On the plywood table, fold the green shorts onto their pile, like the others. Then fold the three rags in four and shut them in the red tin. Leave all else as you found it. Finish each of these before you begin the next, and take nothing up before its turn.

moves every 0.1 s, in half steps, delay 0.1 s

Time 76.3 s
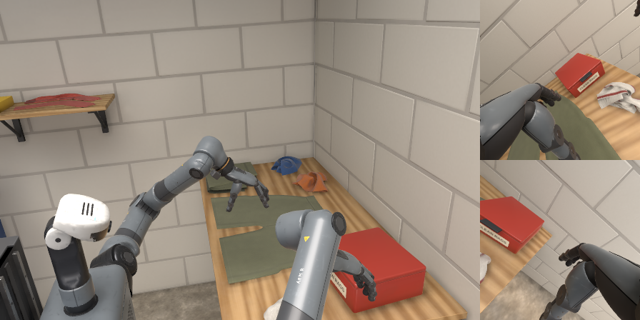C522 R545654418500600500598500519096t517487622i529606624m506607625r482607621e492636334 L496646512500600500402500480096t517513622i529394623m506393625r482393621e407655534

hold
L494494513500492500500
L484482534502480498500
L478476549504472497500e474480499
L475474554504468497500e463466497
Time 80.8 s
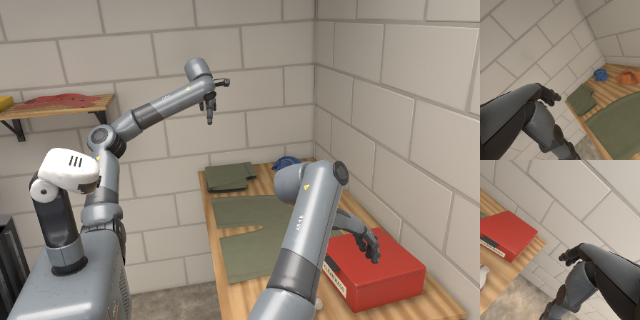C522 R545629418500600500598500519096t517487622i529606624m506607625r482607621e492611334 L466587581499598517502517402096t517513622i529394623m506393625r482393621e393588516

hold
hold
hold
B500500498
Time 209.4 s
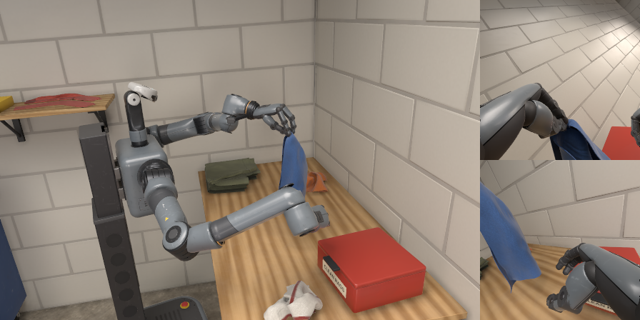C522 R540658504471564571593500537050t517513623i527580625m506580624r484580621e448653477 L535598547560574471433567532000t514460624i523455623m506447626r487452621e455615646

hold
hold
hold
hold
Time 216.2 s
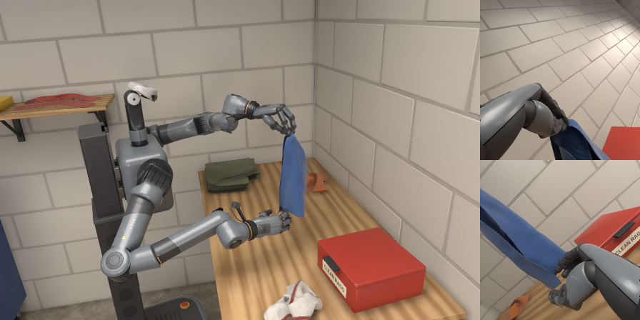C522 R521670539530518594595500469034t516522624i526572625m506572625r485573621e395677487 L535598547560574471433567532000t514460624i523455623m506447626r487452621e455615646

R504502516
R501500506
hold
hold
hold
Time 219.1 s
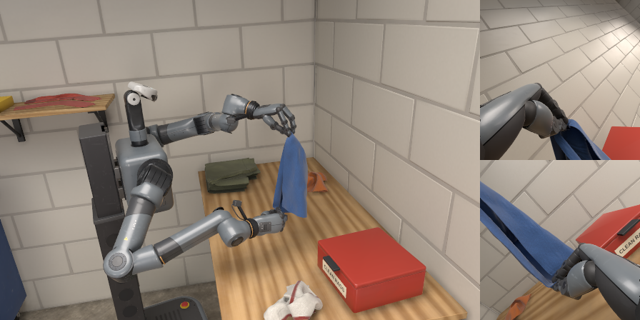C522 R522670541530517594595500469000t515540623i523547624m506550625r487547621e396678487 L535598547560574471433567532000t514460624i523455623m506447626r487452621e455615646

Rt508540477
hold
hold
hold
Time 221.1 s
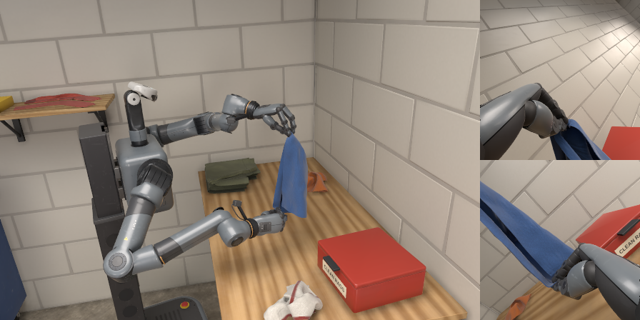C522 R522670541530517594595500469000t515540623i523547624m506550625r487547621e396678487 L535598547560574471433567532000t514460624i523455623m506447626r487452621e455615646

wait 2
R505482495490498501500 L496500519500498502500
R513464490478496501500 L495502537503496506500
R517456492474494501500e539462462 L494502547503496506500e495490539
R517456492474494501500 L494502547503496506500e493486539
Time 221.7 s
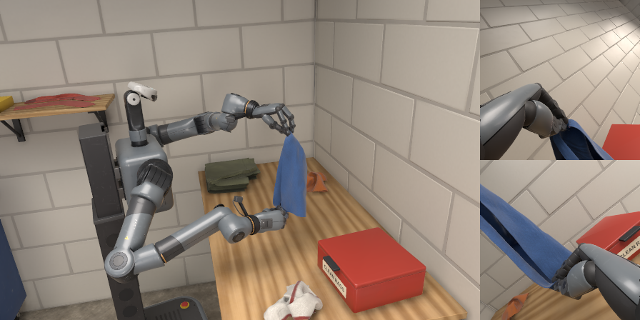C522 R523666539528527592596498471000t514540623i523547624m506550625r487547621e401673482 L534598552559576473431565532000t514460624i523455623m506447626r487452621e455614651

R517456490474494501500 L494502545503494506500
R517456488476494503500 L494502543503494508500
R517456488476494503500 L494502543503494508500
R517458490474494501500 L494502543503496506500
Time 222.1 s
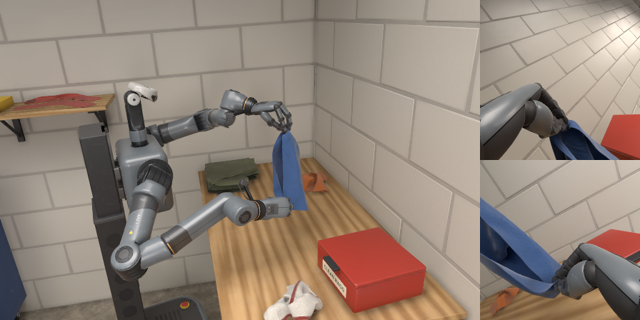C522 R527657537523544587597495477000t514541623i523547624m506551625r487547621e410665476 L533599562557579477427561530000t514460624i523455623m506447626r487452621e454613658

R517458490474496501500 L494502545503496506500
R517456490474496501500 L494500545503494506500
R517456490474494501500t508538478 L492502543503494508500
R515456490474494501500 L494502543503494508500
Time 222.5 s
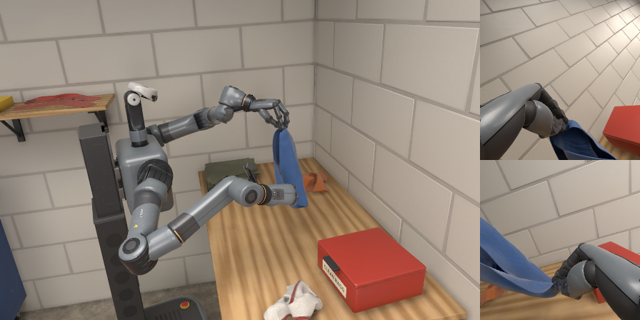C522 R531648534519561577598492482000t514541623i523547624m506551625r487547621e419656472 L531599572554582480423558528000t514460624i523455623m506447626r487452621e452614664

R513454494476494499500 L494502545503496506500e490492530
R512452496475494497500 L494504545503496506500
R508450501475494497500 L493514537499494508500
R506448503475494495500e532450498 L494524529495494511500
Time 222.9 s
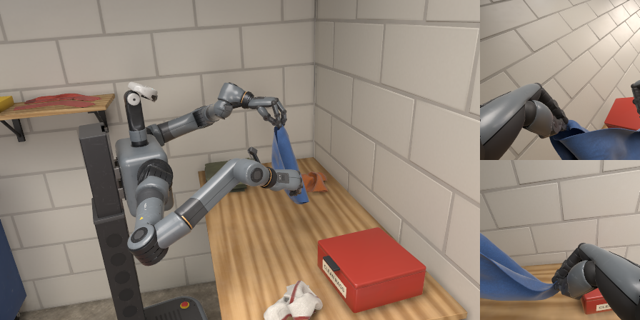C522 R533639532516574565599489488000t514541623i523547624m506551625r487547621e428647471 L530600581551584483420553526000t514460624i523455623m506447626r487452621e451614671

R506448501475494495500 L495534525495494511500
R506448501475494495500 L493536523495496511500
R504448503475494493500 L493538523494496513500
R504448503475494493500 L493536525494494513500
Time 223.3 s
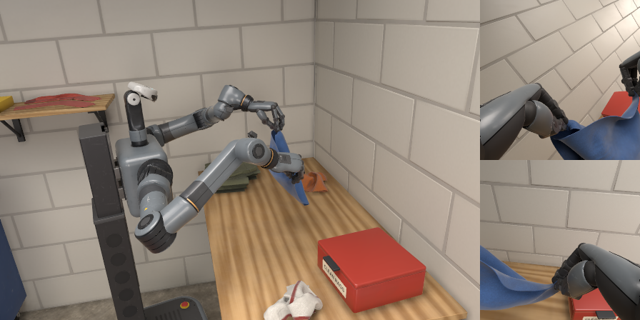C522 R535628532516584551599485495000t514542623i523547624m506551626r487547621e434637471 L528608587544588482415548521000t514460624i523455623m506447626r487452621e450619675

R506448503475494495500 L493536525493494511500
R506448503475494495500 L493536523495494511500
R505448505475494493500 L495536523495496511500
R504452503477496493500 L495534523493496511500
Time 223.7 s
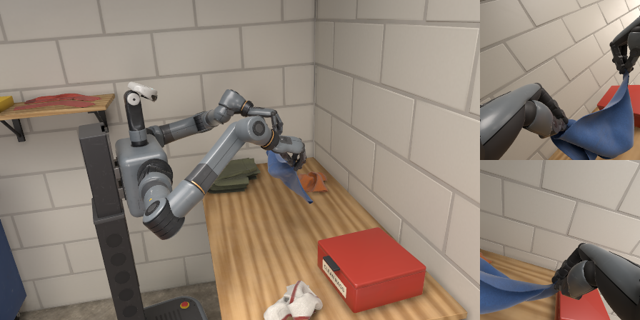C522 R536617532517592535598481503000t514542623i523547624m506551626r487547621e440627473 L527616592538590479410541515000t514460624i523455623m506447626r487452621e448623679

R504470501485498496500 L496522515
hold
L500500498500500502500
hold
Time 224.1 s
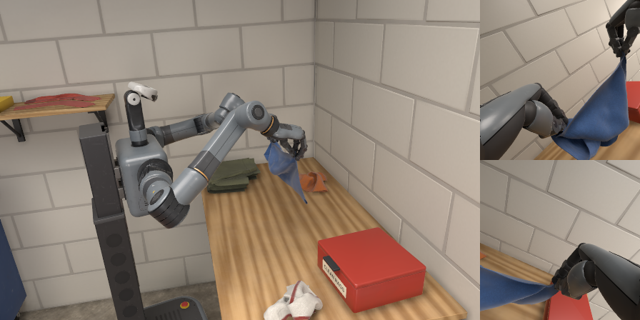C522 R537612532519594527598479507000t514542623i523547624m506551626r487547621e442624474 L526620594534591477408538513000t514460624i523455623m506447626r487452621e448625681

hold
hold
R498498502
hold
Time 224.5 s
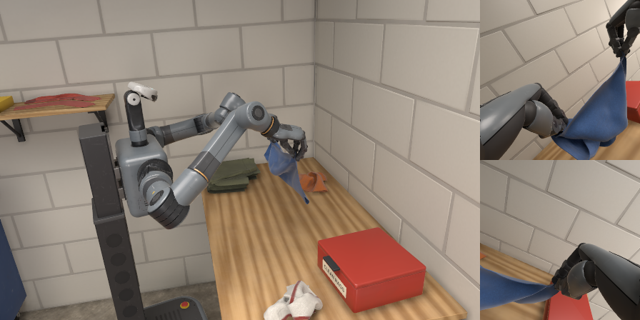C522 R537612532519594527598479507000t514542623i523547624m506551626r487547621e442624474 L526620594534591477408537513000t514460624i523455623m506447626r487452621e448625681

hold
hold
hold
hold
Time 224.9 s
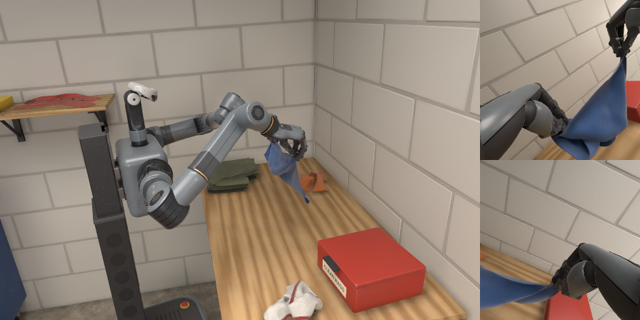C522 R537612532519594527598479507000t514542623i523547624m506551626r487547621e442624474 L526620594534591478408537513000t514460624i523455623m506447626r487452621e448625681

Lt508461478i498519489m500515492r500499500
Lt505477489i500505497m500504496r499491501
Lt503505499i501484502m500489498r498479502
Lt502522500i503472502m500483499r498478501
